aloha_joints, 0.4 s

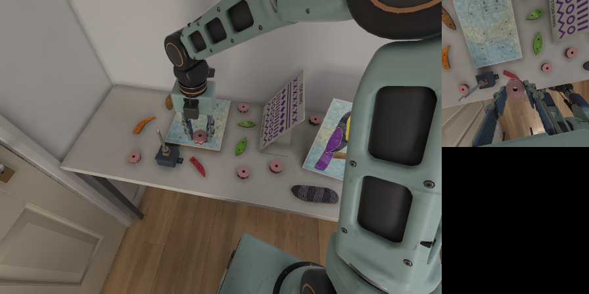R joints -26 31 36 105 -22 52 55, 306 387 197, 0 0 -100, 30 -95 0, 44. Torso joints 418. Base. Camera -16 165 721, 49 23 -84, 43 -90 0
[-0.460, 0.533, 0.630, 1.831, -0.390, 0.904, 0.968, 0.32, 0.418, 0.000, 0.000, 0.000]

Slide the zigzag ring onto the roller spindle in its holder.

[-0.609, 0.624, 0.618, 1.566, -0.394, 1.073, 1.025, 0.28, 0.418, 0.000, 0.000, 0.000]
